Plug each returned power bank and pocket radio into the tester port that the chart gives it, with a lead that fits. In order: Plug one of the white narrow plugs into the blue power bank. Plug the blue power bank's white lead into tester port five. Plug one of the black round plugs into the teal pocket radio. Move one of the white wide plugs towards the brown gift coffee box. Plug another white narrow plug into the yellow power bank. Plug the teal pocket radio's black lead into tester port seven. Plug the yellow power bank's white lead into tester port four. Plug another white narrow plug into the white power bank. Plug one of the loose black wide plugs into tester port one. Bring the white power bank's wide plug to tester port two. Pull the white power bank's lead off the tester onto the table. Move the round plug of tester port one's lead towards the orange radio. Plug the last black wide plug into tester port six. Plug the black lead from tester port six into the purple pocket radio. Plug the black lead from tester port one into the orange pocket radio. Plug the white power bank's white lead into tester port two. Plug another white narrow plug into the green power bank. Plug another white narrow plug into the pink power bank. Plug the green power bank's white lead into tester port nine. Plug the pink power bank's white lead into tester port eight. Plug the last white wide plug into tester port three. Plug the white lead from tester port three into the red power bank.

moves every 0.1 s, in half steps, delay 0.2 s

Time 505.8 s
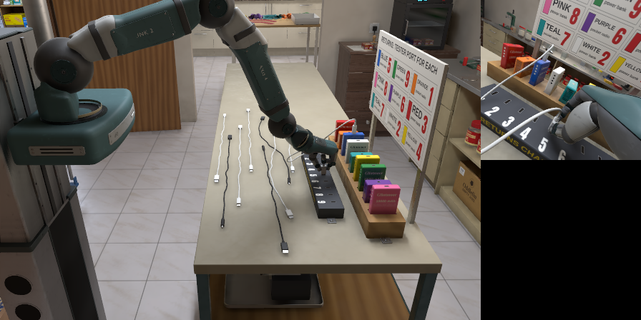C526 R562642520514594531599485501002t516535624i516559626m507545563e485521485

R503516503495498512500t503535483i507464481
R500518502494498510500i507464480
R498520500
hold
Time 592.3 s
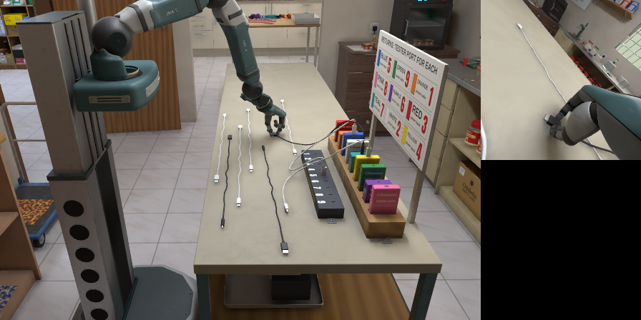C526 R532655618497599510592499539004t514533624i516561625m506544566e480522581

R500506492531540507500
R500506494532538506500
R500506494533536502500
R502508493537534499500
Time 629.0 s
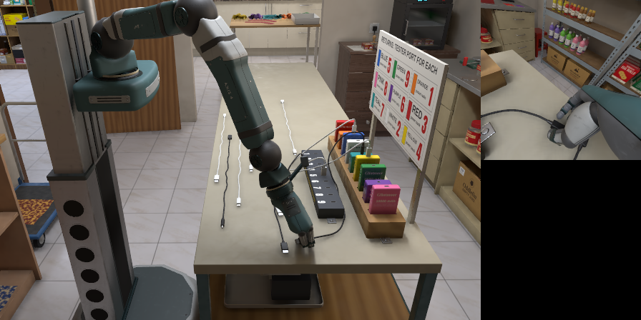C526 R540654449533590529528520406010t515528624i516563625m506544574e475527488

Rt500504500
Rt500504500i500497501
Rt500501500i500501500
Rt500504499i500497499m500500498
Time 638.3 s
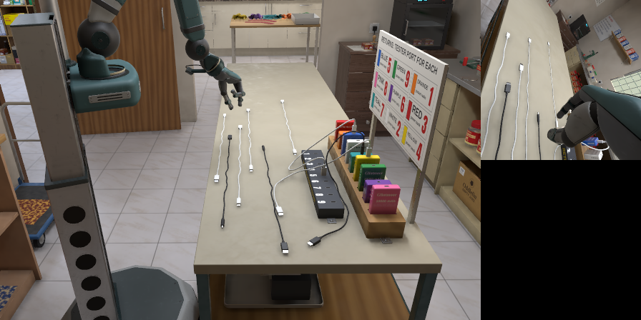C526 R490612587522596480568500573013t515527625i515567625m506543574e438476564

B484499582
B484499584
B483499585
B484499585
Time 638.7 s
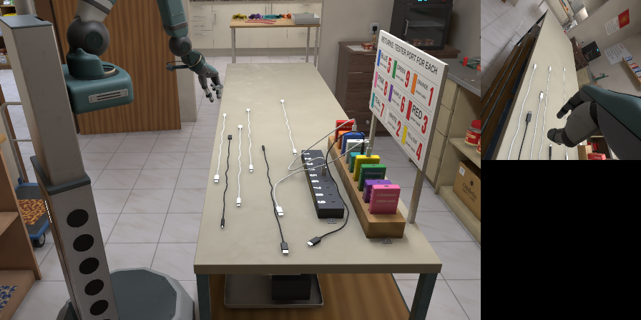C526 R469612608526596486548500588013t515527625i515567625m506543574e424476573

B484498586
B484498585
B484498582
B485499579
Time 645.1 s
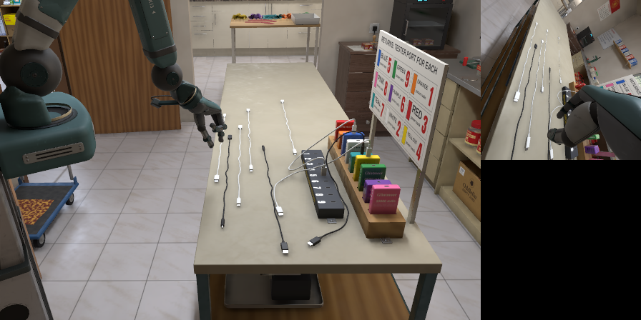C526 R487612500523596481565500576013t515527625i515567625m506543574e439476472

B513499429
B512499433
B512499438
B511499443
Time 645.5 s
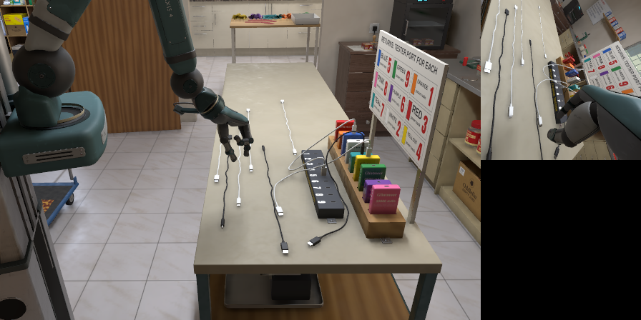C526 R502612478518596476580500560013t515527625i515567625m506543574e449476462

R500500500 B510499449
B508499454
R498498500 B507500461
B506500467
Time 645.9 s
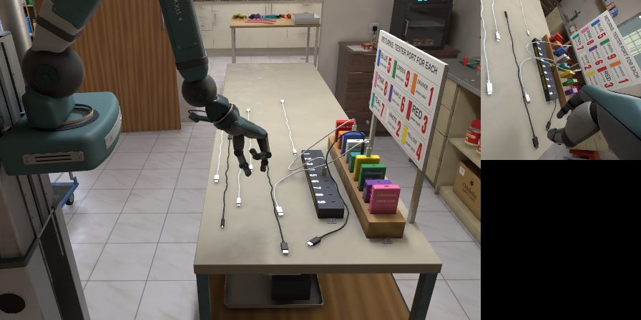C526 R510612459514596474589500546013t515527625i515567625m506543574e454476453

B505500473
B504500479
R500500500 B503500486
R500500502 B502500493
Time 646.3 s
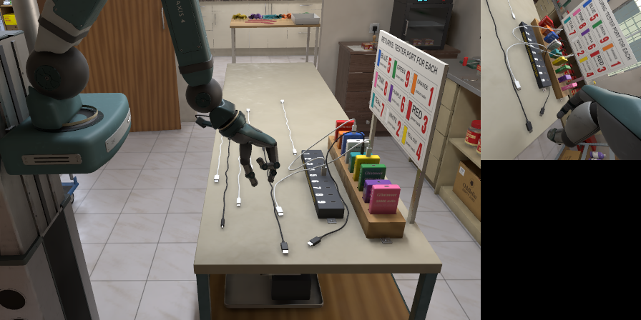C526 R513612448511596473593500537013t515527625i515567625m506543574e457476448

hold
hold
R502498500502502500500
R519484495513518495500
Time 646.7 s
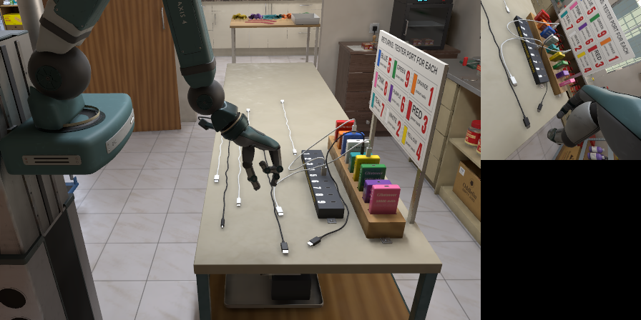C526 R514612446511596472593500536013t515527625i515567625m506543574e457476447

R538470488525532492500
R548464486530540488500
R548468486532540488500
R546484486532538488500
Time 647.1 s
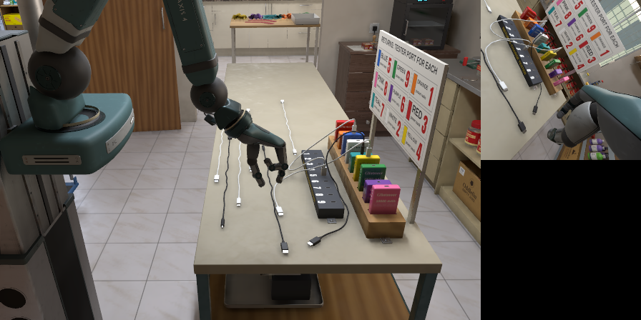C526 R519608445511598483598493520013t515527625i515567625m506543574e455475446

R540504486534538487500
R530530488533538485500
R518552489535536485500
R512566489535536485500
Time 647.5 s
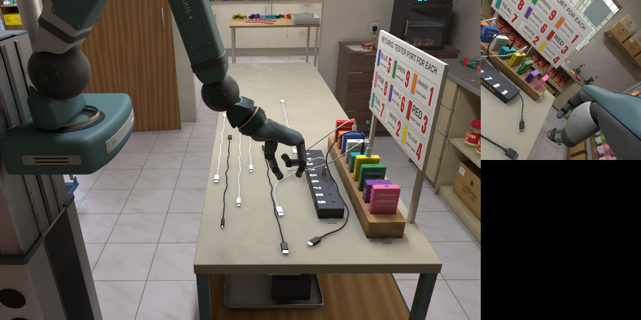C526 R529606444518598503598483487013t515527625i515567625m506543574e461478444

R508570490535534485500
R506572492537534484500
R506574492537532484500
R506576492537532483500
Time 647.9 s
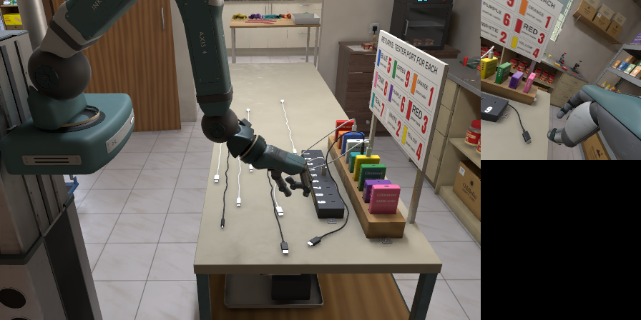C526 R532620443532592523588480457013t515527625i515567625m506543574e476493441

R504576493539530482500
R504576493539530484500
R504576493541528484500
R505572495539526484500
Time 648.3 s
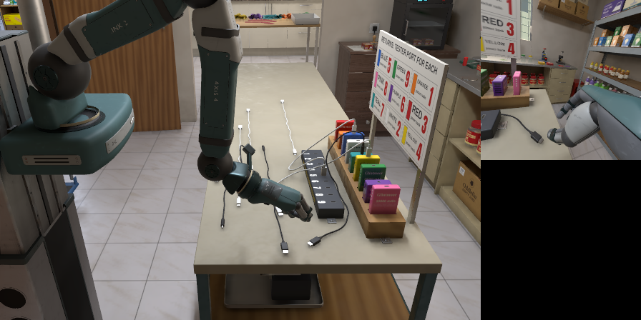C526 R534636442549578538573487433013t515527625i515567625m506543574e489515438

R505564495533522485500
R501538496520512491500
R499512496
hold
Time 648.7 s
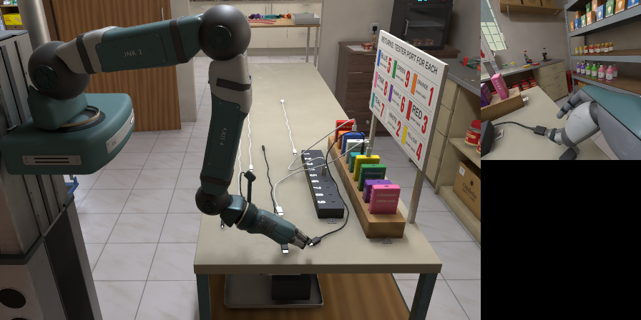C526 R536650442564560547560500420013t515527625i515567625m506543574e494533437

hold
hold
hold
hold
R500500498500500500500
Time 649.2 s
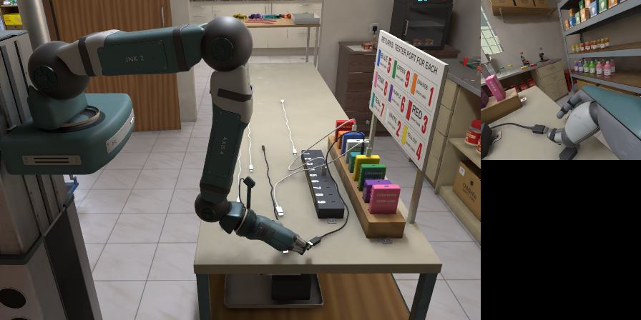C526 R535650441565560547559500419013t515527625i515567625m506543574e494534437

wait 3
R516506515501498498500
R533514527505496495500
R539518532505494495500
R536516530505494495500
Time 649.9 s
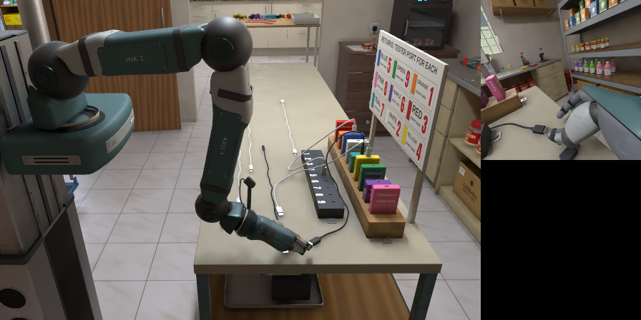C526 R538651443565558549560500420013t515527625i515567625m506543574e495536439

R526514522503496495500
R517512512
R510512508500498500500
R508510506
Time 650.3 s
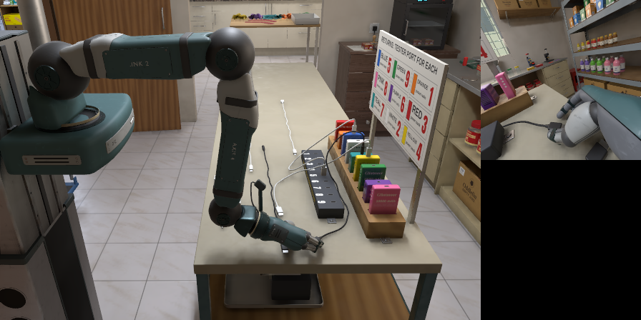C526 R545654449566554552562500422013t515527625i515567625m506543574e496540442

R505506505
hold
Rt499499500
hold
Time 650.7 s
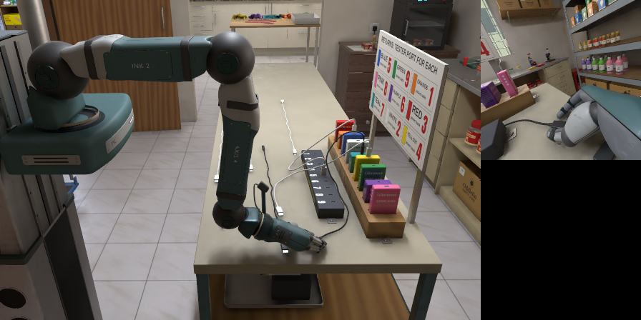C526 R546655450565554553563500422013t516527625i515567625m506543574e496541443

Rt499505500i500495500
hold
Rt499506500i500495500
Rt498506500i500494500
Rt498506500i500494500
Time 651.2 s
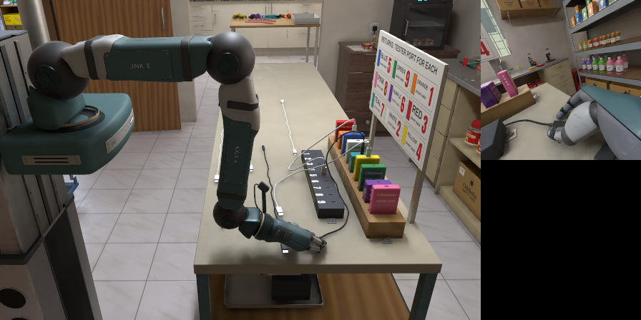C526 R546655450565554553563500422008t516530625i516564626m506543574e496541443

Rt499506499i501493499
Rt499505498i501495498
Rt499506497i501493497m500500497
hold
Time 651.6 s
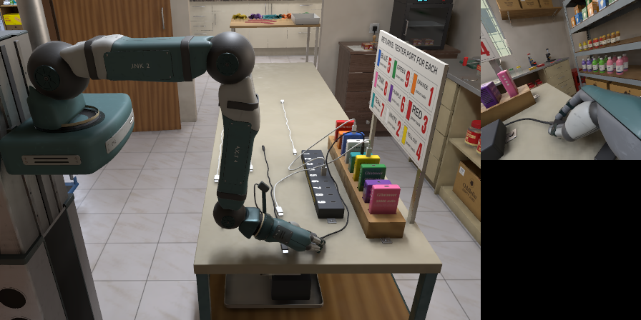C526 R546655450565554553563500422003t517534625i516561626m506543574e496541443

Rm500500497
Rm500500497
hold
R498504500497498503500i500495499m500500497
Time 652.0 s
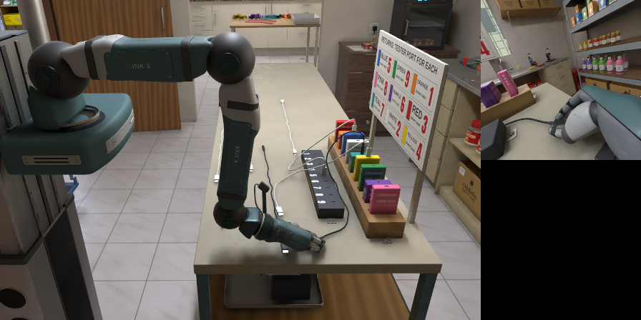C526 R546655450565554553563500422003t517533624i516560625m506543570e496541443

R502500500485492514500
R504498501474484527500
R507496502469480532500m500501498
R507496502469476534500
R507498502468474531500
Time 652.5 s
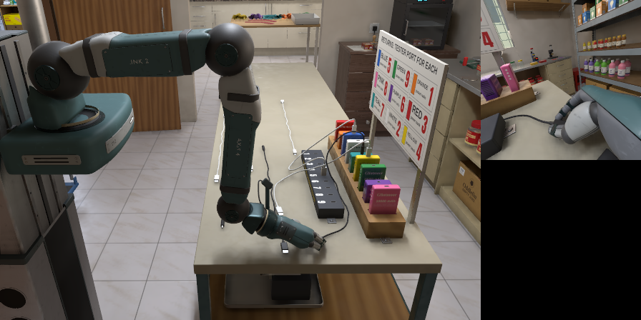C526 R547655450554568549569498428003t517533624i516560626m506544568e495532443

R507498502467470525500
R507500504466468521500
R509500504468464520500
R509502504468464520500
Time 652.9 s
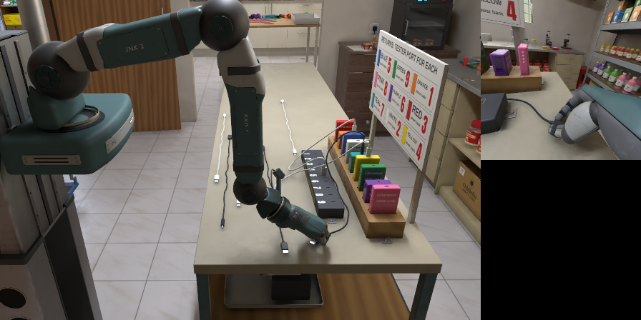C526 R547655450529587539582498443004t517533624i516560626m506545566e492523444

R509502504469462518500
R507502504470462512500
R507502504470460505500
R507504504470460503500
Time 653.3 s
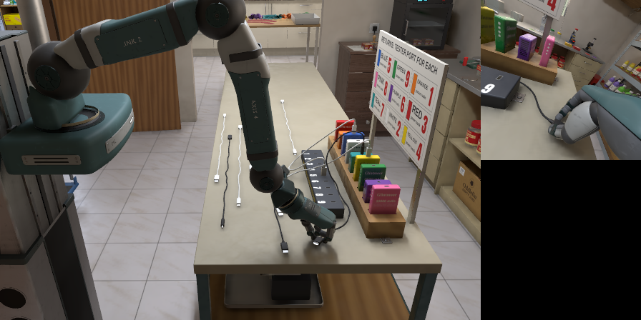C526 R549654450508597522595499468004t517533624i516560626m506545566e491520445

R508504506470458503500
R506504507469458501500
R504504507469458501500
R503506505471460499500
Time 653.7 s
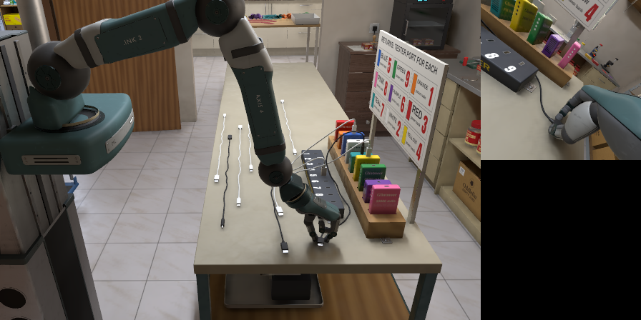C526 R550654451502600501600498498004t517533624i515560626m506545566e491519447

R505506505470460495500
R505506505471460491500
R503508505470460487500
R503508505469462485500
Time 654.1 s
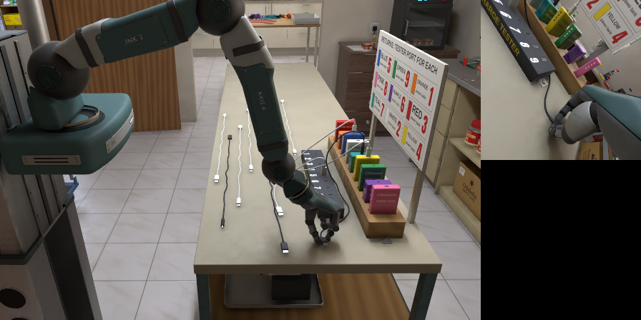C526 R551654451507598480596499528004t517534624i515560626m506545566e491520449

R503508503469464485500t499505499i501493498
R503510503469464483500
R503510505468466479500
R505512503469468475500
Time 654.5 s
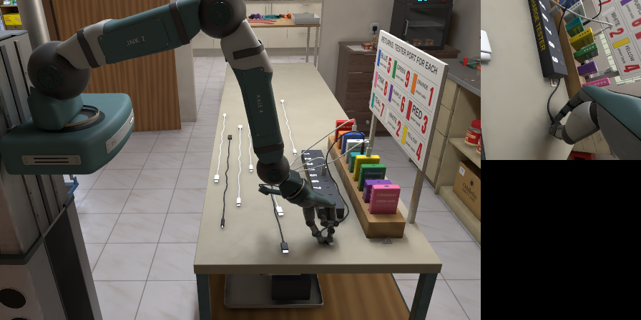C526 R552654451525590463584498554004t515534624i515560626m506545566e492522451

R507512502468472473500
R505514503468474471500
R505514503470478470500t502507499i501496499
R504510501481486482500
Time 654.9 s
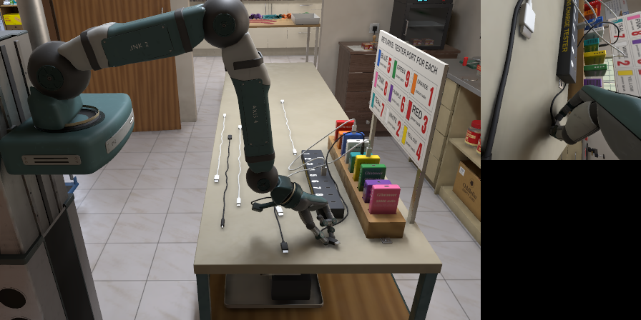C526 R554655452550573453570499572004t514532624i516559625m506545566e494529453

hold
R502506500
R502506500500500500500
hold
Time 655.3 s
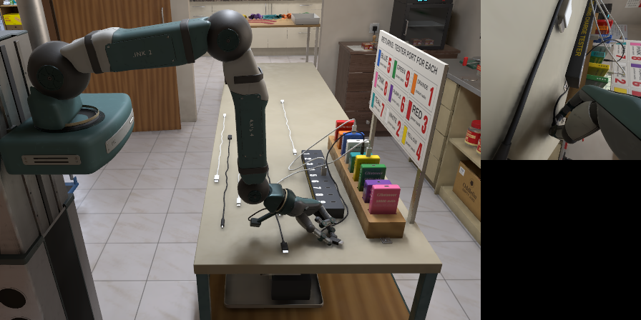C526 R555655452562561450563500577004t515532625i516559625m506545566e495533453

hold
Rt503510497i501495498
Rt504515495i502490497
Rt504519493i502486495m500500499
R502500500500502502500t504518494m500500498
R504472499509506510500m500500498
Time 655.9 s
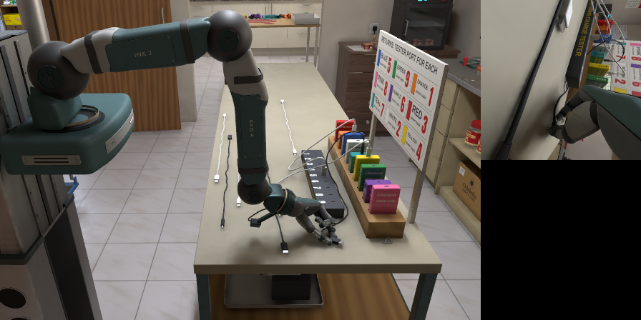C526 R555655452562560450563500577003t515533625i516559625m506545566e495533453

R504438501519512518500t504516495m500500498
R503410505527518518500t502515495i502487496
R506396509532524515500t502514496i502489496
R507392513536526512500t501515495i502487495
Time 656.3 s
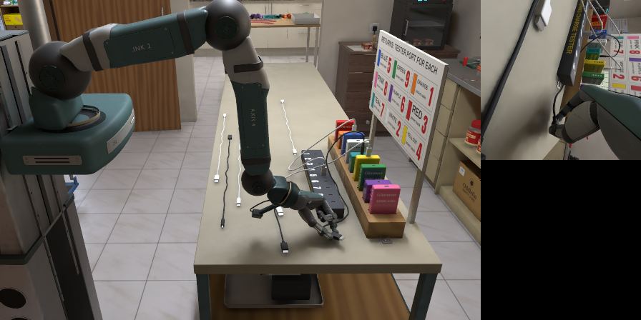C526 R556647452553570452568498573003t517534624i516559625m506545564e491519453

R508392516538528511500t502516495i503485495
R509392520540528511500
R510396524540528511500
R511408534540528511500t501513495i501486495
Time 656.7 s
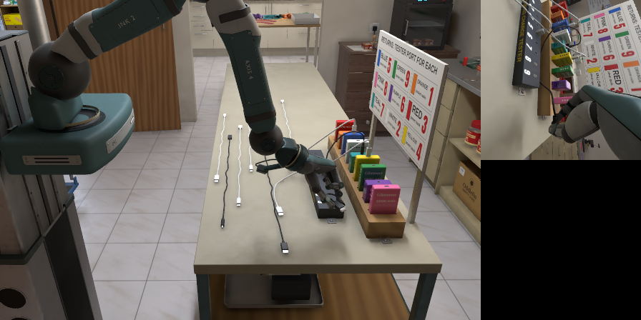C526 R557624456538585465581487557003t517534624i516560625m507545563e480498453

R515422550540526511500t501512496i501488496
R517442570540524513500t500507498i500493498m500501499
R519466586538522513500t500508498i501492498
R521492592536520512500t501510497i502490497
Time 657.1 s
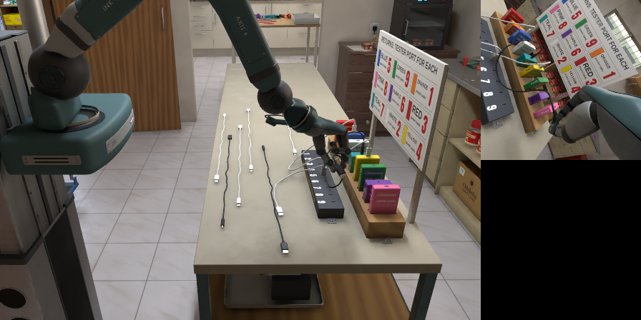C526 R559606466526596485592480534003t517534624i516560626m507545563e471487455

R518514588534518512500t501512496i502489496
R515534577530518511500t501513496i502487496
R514548563527518510500t502515495i502486495
R509556545523516509500t502516494i503484494
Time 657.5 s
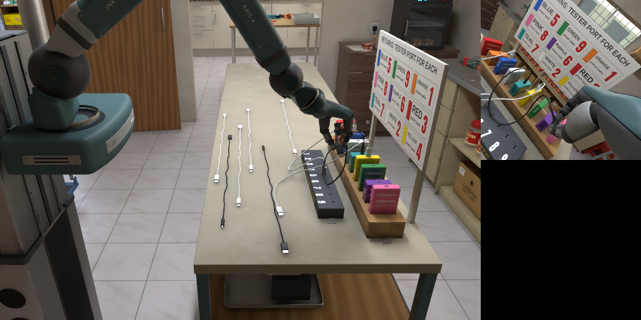C526 R563606485516598508597483515003t517534624i516560625m507546562e474492462

R506558533518516508500
R504558524516514506500t501516495
R504558516514512507500t501514495i501486495
R503558514514512507500t501510497i500491497
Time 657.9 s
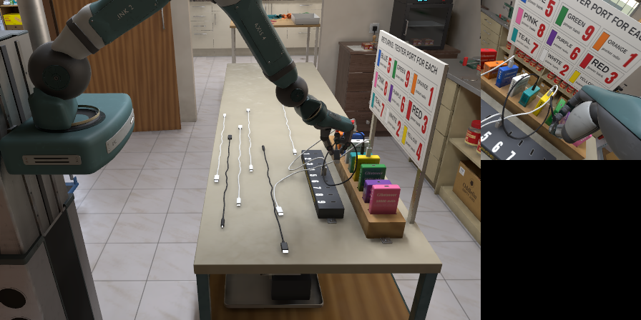C526 R564618495511597522599489500003t517534624i517560625m507546562e480501466

R503558514514512505500t501508498i500493498
R501556512512512505500m500499501
R500548510512510505500t501508498i501493498
R501528506507506502500
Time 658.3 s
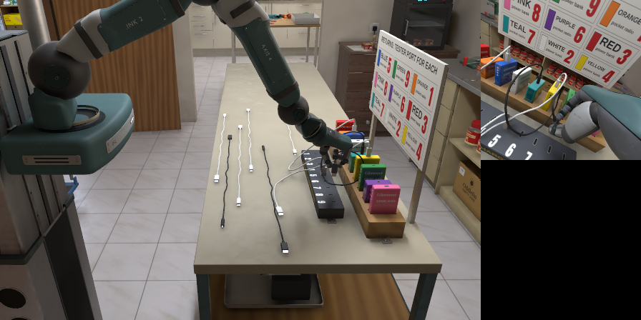C526 R565631498508595531599494490004t517534624i515560626m507546562e485511468

hold
R500500498
hold
R500502500500498498500
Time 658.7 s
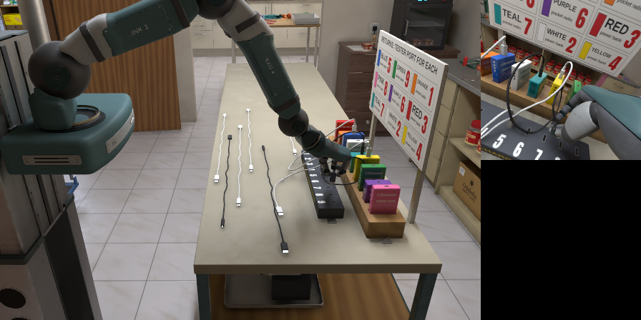C526 R565636499508594534599497486003t517534624i515560626m507545563e486514469

R493508512496492491500
R485514524494484483500
R482516527491480480500
R482518527491482482500
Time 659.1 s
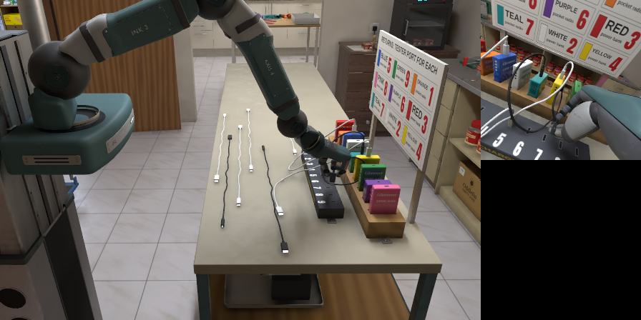C526 R564637501511594533599492490003t517534624i515560626m507545563e486516470

R490516517495488489500
R498512507
R500508502
R502506500
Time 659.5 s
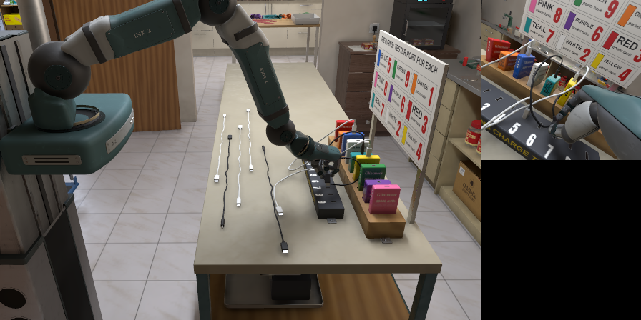C526 R562640505518594529598481502003t517534625i515560626m507545563e487519473

R502504500500500500500
R500502500
R500502500t499508498i501492498
hold
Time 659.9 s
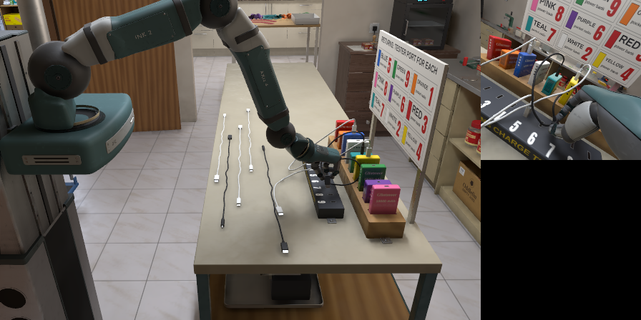C526 R562641505518594529598481502003t517534624i515560626m507545563e487520473

hold
hold
hold
R500502500t501509497i502489496
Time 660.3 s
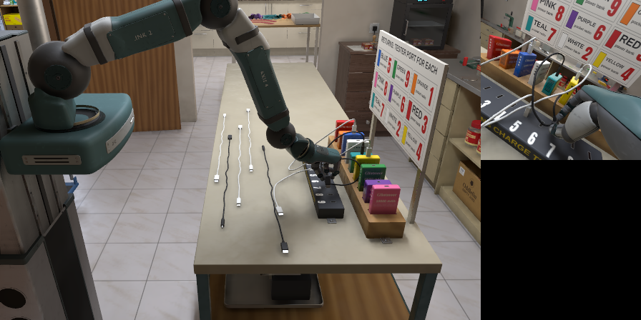C526 R562641505518594529598481502003t516534625i515561626m507545563e487520473

R502504500t500511497i502488496
Rt500513496i502486495
Rt500515495i502485495
Rt501516494i503484494
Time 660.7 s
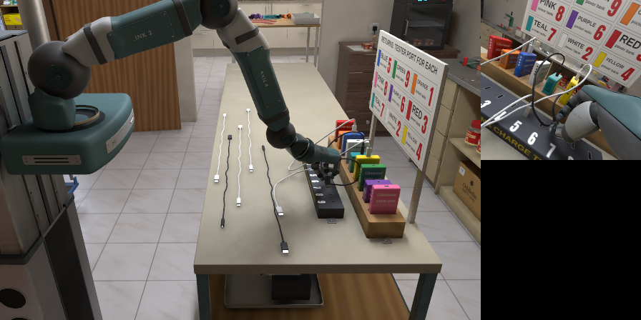C526 R562642505518594529598481502003t517534624i516560625m507545563e487520473

Rt501517494i503483494
Rt500515495i502484494m500501499
Rt500512496i502487495
Rt500510497i502489496
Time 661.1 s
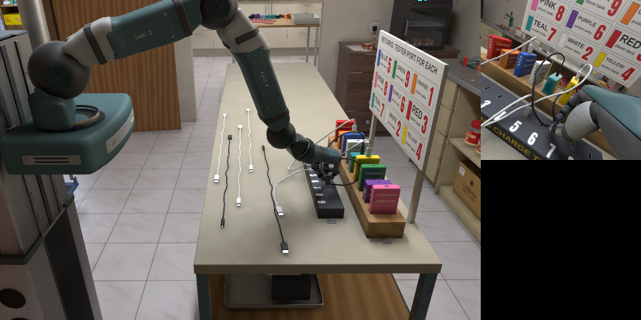C526 R562642505518594529598481502002t517535624i516560625m507545563e487520473

R499500496t499508498i501491497
R500500492498500500500t499508498
R501500489t499507498i501492498
R501500489498500500500t499507498i501493498m500499501
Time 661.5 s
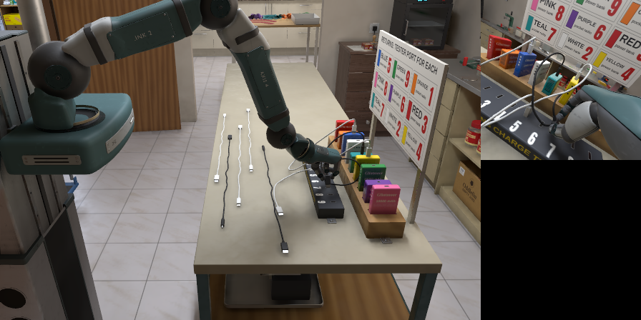C526 R562641505518594529598481502004t517534624i516560625m507546562e487520473

R500500490t499506498
R500500490498500500500i501493498m500499502
R501500489
R501500489498500499500m500500502
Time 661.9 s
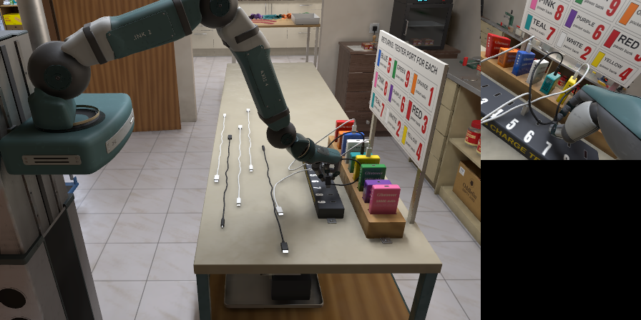C526 R562641503517594528598481502003t517534624i516560625m507545563e487519472

Ri501494499
hold
Rt499505499i501495499m500500501
Rm500500502
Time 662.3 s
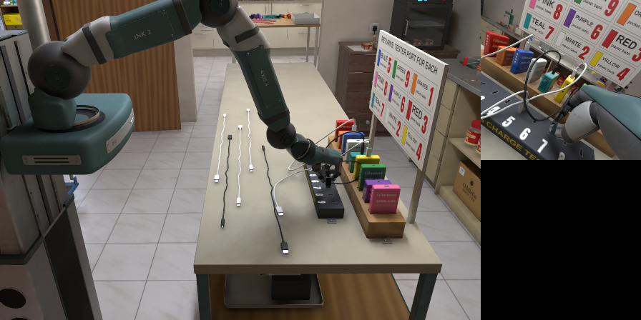C526 R562641501518595527598481502003t517534624i516561626m507544565e487519471

Rt499506499i501493498
Rt499511497i501489496
Rt500515495i502485495m500500499
Rm500500497
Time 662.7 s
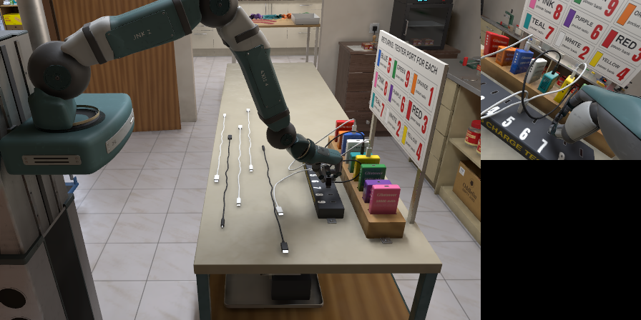C526 R562641501518595527598481502003t516534625i516560626m507544567e487519471

R500502500498498500500t500515495
R500504500m500501498
R500508500498498500500t500516495i503483494
R500510500498498500500t501519493i504480492m500500499
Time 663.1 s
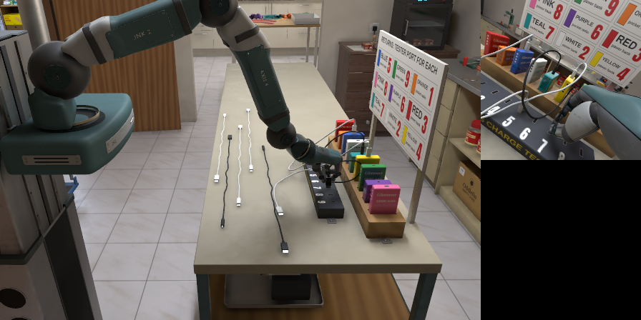C526 R562641502518595526598481503002t516535624i515560626m507544564e487519471

R500512500498498500500t501522492i504478491
Rt502525490i504475489
Rt502528488i504472487
Rt503530486i506470485
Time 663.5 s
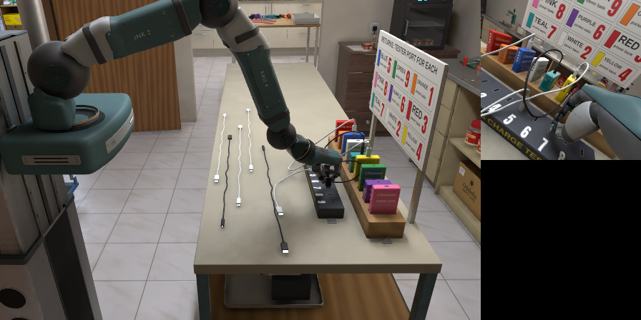C526 R562642502518595525598481505002t516535624i516560626m507545563e488519472

Rt502530486
Rt503532485i507468484
R502510500495498505500t503534483i507466482
R504514499494496508500
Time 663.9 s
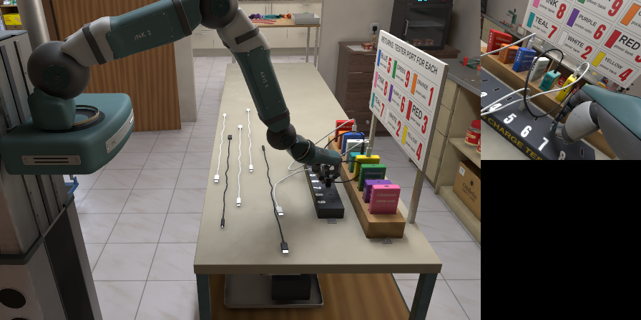C526 R562642502518595525598481505001t517536624i516560625m507545563e488520472

R502516500493496506500
R500518500
R500518500
hold
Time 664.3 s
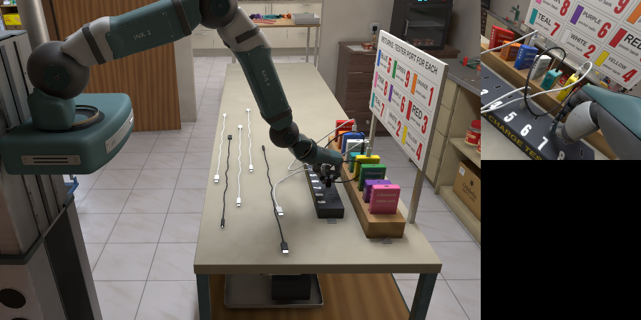C526 R562642502514596522598484507001t517536624i516560625m507545563e488520472

hold
hold
R500516498
R498520500
